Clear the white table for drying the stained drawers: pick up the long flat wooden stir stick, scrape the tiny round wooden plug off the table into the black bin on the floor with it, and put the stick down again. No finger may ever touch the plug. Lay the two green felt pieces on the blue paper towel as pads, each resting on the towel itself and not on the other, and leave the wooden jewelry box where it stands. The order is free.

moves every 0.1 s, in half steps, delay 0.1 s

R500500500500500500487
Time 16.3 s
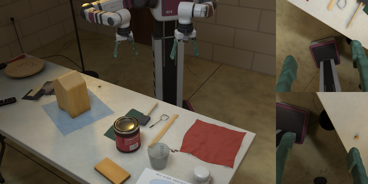C534 R474681610500600500401500483100e425628643 L546658554500600500401500483100e578614604

L513496494500498500500
R500500500500500500474 L533490484497492500500
L550486477496488501500
R503498500500500500462 L560484475496486501500
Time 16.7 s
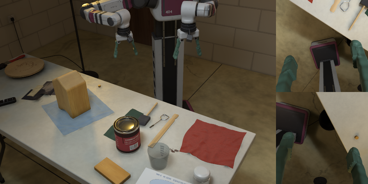C534 R474681610500600500401500483096e425628643 L550657552500600499402500479100e580614603

L562482473497486500500
R500500500500500500464 L563482475496486498500
L563480478494486499500
R500500500500500500469 L563480478494486499500
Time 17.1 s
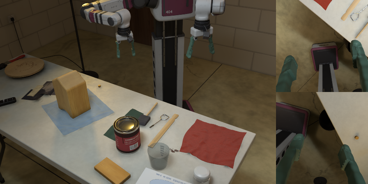C534 R474681610500600500401500483062e425628643 L564653546500600496405499469100e588612601

L565480478496486498500
R501500502500500500474 L566480483496486498500
L558482486496488501500
L548486488496490501500
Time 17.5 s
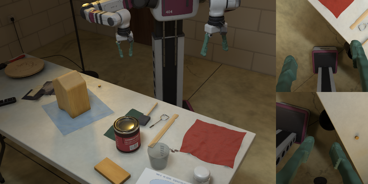C534 R474681610500600500401500483026e425628643 L579649542501600493409498459100e596609601

L531490492497492500500
L513496498
hold
hold
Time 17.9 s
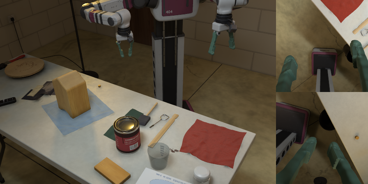C534 R474681610500600500401500483023e425628643 L584647540501600491411497455100e600608601

hold
R502500499 L500500500
R508500497498502497500
R517502493496506491500
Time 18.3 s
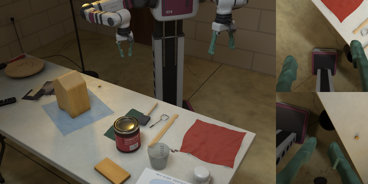C534 R474681610500600500401500483023e425628643 L584647540501600491411497455100e600608601

R529504489496510483500
R541504486495512476500
R552504480494516470500
R562500473492522464500
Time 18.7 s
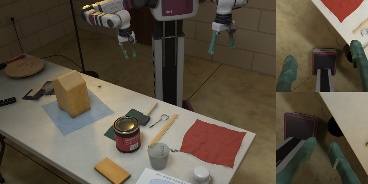C534 R482682607515599496401515491023e425630644 L584647540501600491411497455100e600608601

R570494468492526457500
R577486463493530451500
R580476458492534447500
R580464451493538439500
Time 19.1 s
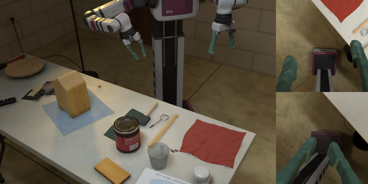C534 R498679599545588484412546510023e427639645 L584647540501600491411497455100e600608601

R576452441496544432500
R566440434498548428500
R551428430499550422500
R530418425503552417500
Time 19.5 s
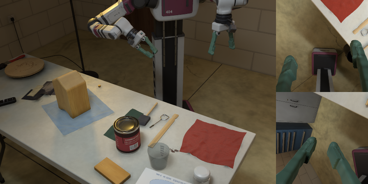C534 R513668586573556462454583532023e431650647 L584647540501600491411497455100e600608601

R506414422504554412500
R479414422506558408500
R452416421512560399500
R424420424518556387500
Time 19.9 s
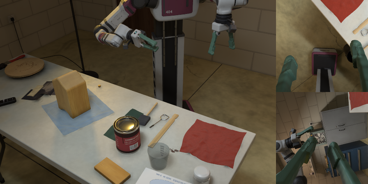C534 R512649569572507431531586541023e438662652 L584647540501600491411497455100e600608601

R398430432520552376500e556558517
R375450441519550367500e561556511
R359470446513546359500
R350486447506540349500
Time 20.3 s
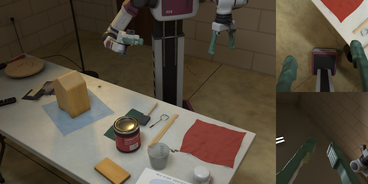C534 R489636554526470408596513524023e449673655 L584647540501600491411497455100e600608601

R349510450500536344500
R360544454494536345500
R381576464490538350500
R411602477488540354500
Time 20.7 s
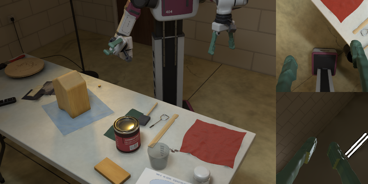C534 R457641544464475410552415503023e461680646 L584647540501600491411497455100e600608601

R444620486487542364500
R477630495490546375500
R506632505494550384500
R534626513501552397500
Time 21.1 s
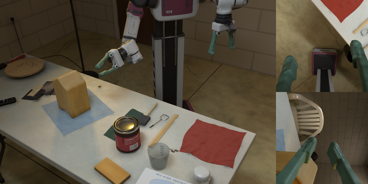C534 R447668541434523428457410511023e475683635 L584647540502600491411497455100e600608601

R555614520504552409500
R569596525508550421500
R575574523510546434500
R570550509507538444500
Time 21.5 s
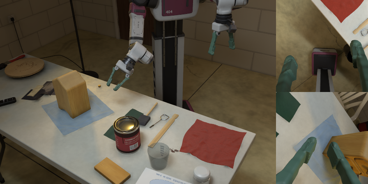C534 R460692546442567455419453534023e487681626 L584647540502600491411497455100e600608601

R558524488500528451500
R545504473491518460500
R531492468489512466500
R524486468489510474500
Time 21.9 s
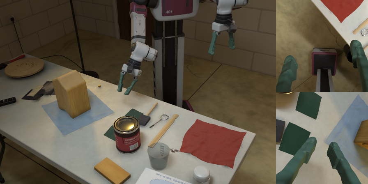C534 R472696542460584462416483551023e491677618 L584647540501600491411497455100e600608601

R519486475491508480500
R515490482493504483500
R509492489495502489500
R505496494498502494500
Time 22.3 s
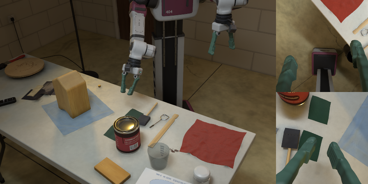C534 R476694537471586459417499556023e489674614 L584647540501600491411497455100e600608601

hold
hold
hold
R498506501e498508501 L500506500e498504501
R498520501e500520500 L500520500e498518501
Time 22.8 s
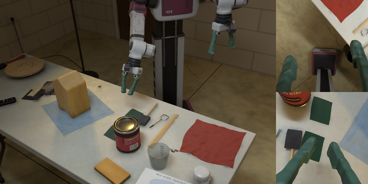C534 R476693537472587459418500557023e489673613 L584647540501600491411497455100e600608601

R500534500e501534502 L500534500e500534500
R502546499e502542503 L500546500e500546500
R500552500e501544504 L500552500e500552500
R500546500e500542503 L500546500e500546500
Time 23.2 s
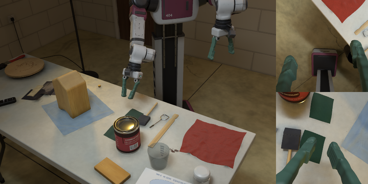C534 R476701537472587459418500557023e489680614 L584654540501600491411497455100e600615601

R500540500e500540500 L500538500e500540500
R500538500e500540500 L500538503e500538500
R500536500e500540500 L501536502e500538500
R500538500e500540500 L500538500e500538500
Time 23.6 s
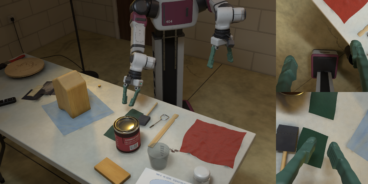C534 R476711537472587459418500557023e489689614 L584664540501600491411497455100e600625601

R500534500e499540498 L500536500e498534501
R500524500e499534496 L500524500e497522500
hold
hold
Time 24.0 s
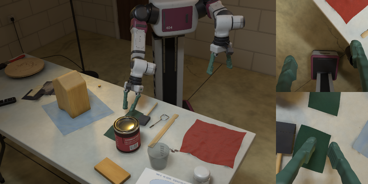C534 R476718537472587459418500557023e489698613 L584671540501600491411497455100e600632601

R500498503
hold
hold
R500516500
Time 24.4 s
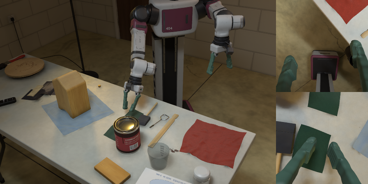C534 R476718537472587459418500557023e489698613 L584671540501600491411497455100e600632601

R500532503
R499532506
R500526503498500501500
R498522501
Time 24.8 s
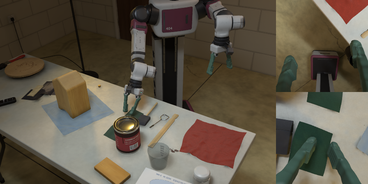C534 R476723537472587459418500557023e489700615 L584671540501600491411497455100e600632601

R498516501500500500495
R500510500
R500510500503500498490
L499502498
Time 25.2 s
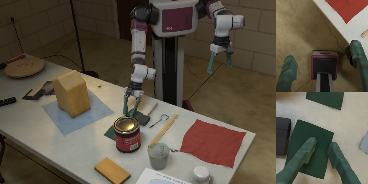C534 R476725537471586458418500557023e489701616 L584671540501600491411497455100e600632601

R500510500504500499490
R501510502504500499491
R500510503503500498494
R498510501505500497500
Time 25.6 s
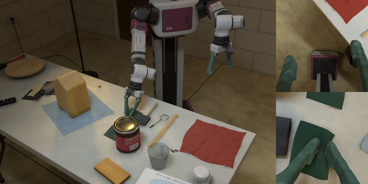C534 R476726537472587460418500557009e489700616 L584671540501600491411497455100e600633601

R498510501505500497495
hold
R498510501504500499500
hold
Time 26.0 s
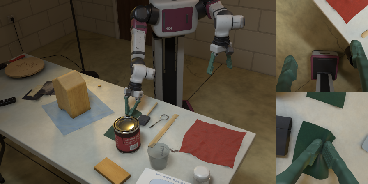C534 R476726537474588461418501557002e489700615 L584671541501600491411497455100e600633601

R498506501
R498492501500500500500
R498472501498500501500
R497450500497500502500
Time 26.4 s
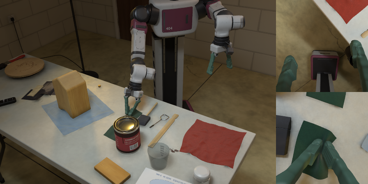C534 R476725538474589462418500557002e488699615 L584672540501600491411497455100e600633601

R500438500495500503500
R502446499495500503500
R500462500
R499480498
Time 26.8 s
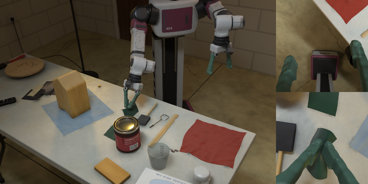C534 R476714538472587459418500557001e488697612 L584671540501600491411497455100e600633601

hold
hold
R501500502498500501500
hold
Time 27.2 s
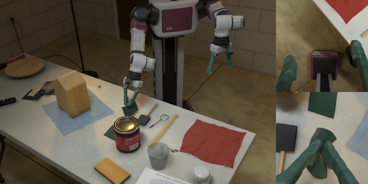C534 R476712537472587459418500557001e488696611 L584671540501600491411497455100e600633601

hold
hold
hold
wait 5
R478502503500504500500
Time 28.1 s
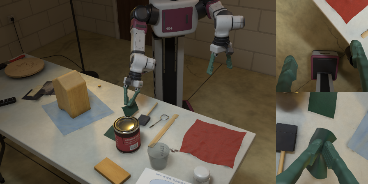C534 R476712537472586458418500557001e488697611 L584671540501600491411497455100e600633601

R453502509500508500500
R432502514500510500500
R417502517500514500500
R411504519500516500500
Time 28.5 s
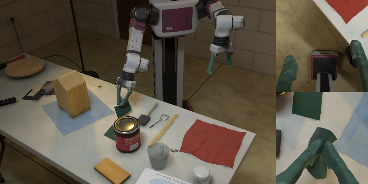C534 R464712540469586460421500562001e480696613 L584672540501600491411497455100e600633601

R409504520500514500500
R411506519500514500500
R419510518500514500500
R449524514
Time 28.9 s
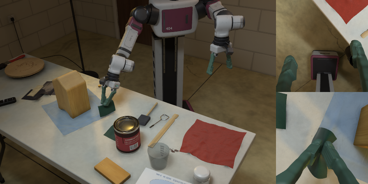C534 R444714544465587465429500570002e464693618 L584671540501600491411497455100e600633601

R476538512
R484538516
R482530520500502500500
R481522521
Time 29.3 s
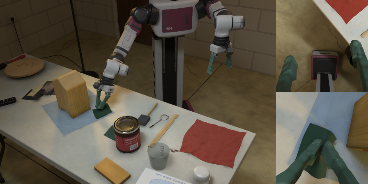C534 R438721547464587465431500572001e459694623 L584672540501600491411497455100e600633601

R482518520500500500513
R489508512
R496500505500500500528
R498496501
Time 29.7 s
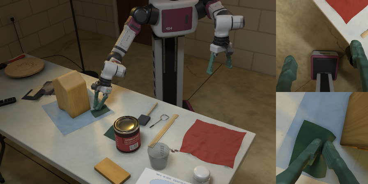C534 R435724550464587465431500572004e456694628 L584671540501600491411497455100e600633601

R498496501
R498498501
hold
hold
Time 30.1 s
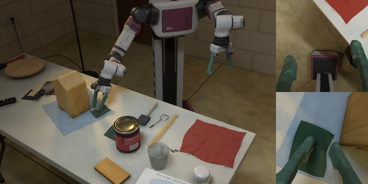C534 R434723551464587465431500572030e455694628 L584671540501600491411497455100e600633601

hold
R507478500
R513458494
R524462471500494500500
R534474444500488500497
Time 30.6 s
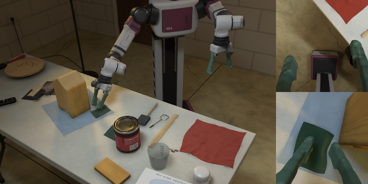C534 R436719550464587465431500572030e454693627 L584671540501600491411497455100e600633601

R540490425500486500500
R543502416500484500496
R546506413500482503500
R546504413498482501500
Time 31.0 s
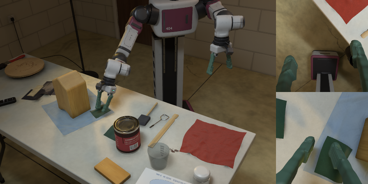C534 R443716537467587463425500566030e465690613 L584672540502600491411497455100e600633601

R545504414498482501500
R541504420498484501500
R534504437497486500500
R523502457497490500500
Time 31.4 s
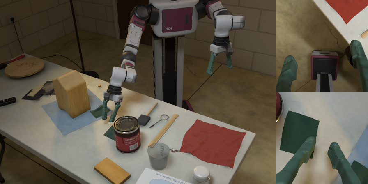C534 R454717516473587459416499554026e479680598 L584671540502600491411497455100e600633601

R511500478498496501497
R503500493
hold
hold
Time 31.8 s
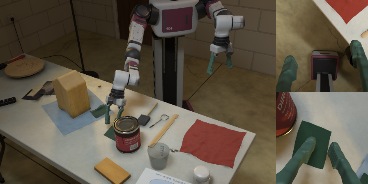C534 R457718510474587457414499550026e484673593 L584672540501600491411497455100e600633601

hold
hold
R501516502
R500530503500498500500
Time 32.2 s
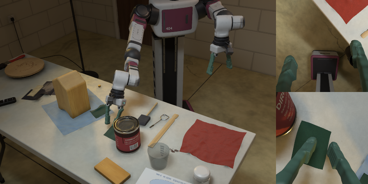C534 R457718510474586457414500551023e483674594 L584672540501600491411497455100e600633601

R500530503
R501524502
R501520502
R501516502500500500496
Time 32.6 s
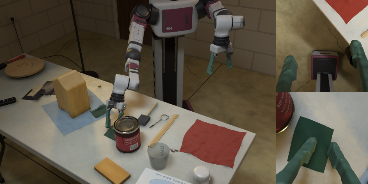C534 R457724510475586457413500550023e484675594 L584672540501600491411497455100e600633601

R500508500
R500508500503500498490
hold
R501508502503500498490
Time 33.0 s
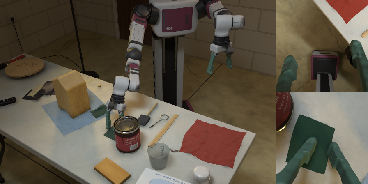C534 R457725510475586456413500550022e485673593 L584671541501600491411497455100e600633601

R500508503503500498491
R500508503504500499500
R500508503504502499497
R501508502503502498500
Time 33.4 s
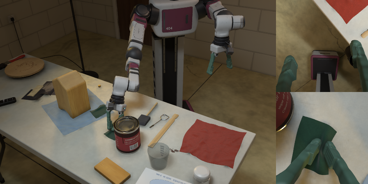C534 R457726510476588458413500550006e486671592 L584671540501600491411497455100e600633601

R501506502503500498500
R500508503
hold
R500504503
